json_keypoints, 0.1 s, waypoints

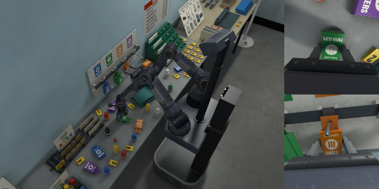R 667 -65 184, 100 0 0, 0 -100 0, 61. L 478 261 14, 0 0 -100, 29 -96 0, 53. Base. Camera -203 1014 1533, 35 -53 -77, -83 -56 0
{"right": {"points": [547.4, -65.4, 184.5, 667.4, -24.8, 184.6, 667.5, -105.7, 184.4]}, "left": {"points": [478.6, 261.0, 134.5, 489.1, 226.1, 14.4, 467.8, 296.2, 14.5]}, "base": [0.0, 0.0, 0.000]}

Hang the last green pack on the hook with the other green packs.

{"right": {"points": [547.0, -65.3, 186.2, 666.8, -22.8, 185.8, 667.2, -106.6, 185.5]}, "left": {"points": [478.4, 260.7, 134.5, 489.1, 227.5, 14.5, 468.2, 294.1, 14.5]}, "base": [0.5, -0.8, 0.000]}
